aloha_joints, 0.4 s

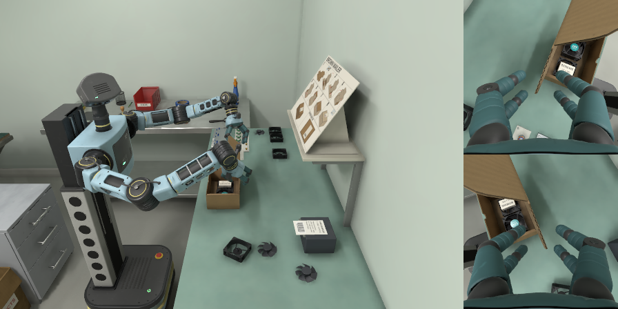R joints 86 34 -60 62 -82 86 -130, 632 -163 1000, 21 55 -81, 93 -38 -2, 45, tips 18 -30 131, 19 31 131, -19 30 131, -19 -30 131. L joints 82 31 -53 62 -88 89 -129, 632 152 999, 21 -54 -81, -93 -37 2, 44, tips 19 30 131, 19 -30 132, -19 -30 131, -19 30 131. Torso joints 589. Base. Camera 644 -1215 1698, -3 87 -49, 100 2 -3
[1.436, 0.549, -0.923, 1.087, -1.542, 1.549, -2.252, 0.40, 0.019, 0.030, 0.131, 0.019, -0.030, 0.132, -0.019, -0.030, 0.131, -0.019, 0.030, 0.131, 1.494, 0.598, -1.040, 1.077, -1.440, 1.504, -2.277, 0.40, 0.018, -0.030, 0.131, 0.019, 0.031, 0.131, -0.019, 0.030, 0.131, -0.019, -0.030, 0.131, 0.589, 0.000, 0.000, 0.000]

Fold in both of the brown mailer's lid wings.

[1.414, 0.515, -0.941, 1.062, -1.550, 1.525, -2.247, 0.39, 0.019, 0.030, 0.131, 0.019, -0.030, 0.132, -0.019, -0.030, 0.131, -0.019, 0.031, 0.131, 1.471, 0.560, -1.057, 1.054, -1.448, 1.482, -2.270, 0.40, 0.018, -0.030, 0.131, 0.019, 0.031, 0.131, -0.019, 0.031, 0.131, -0.019, -0.030, 0.131, 0.589, 0.000, 0.000, 0.000]
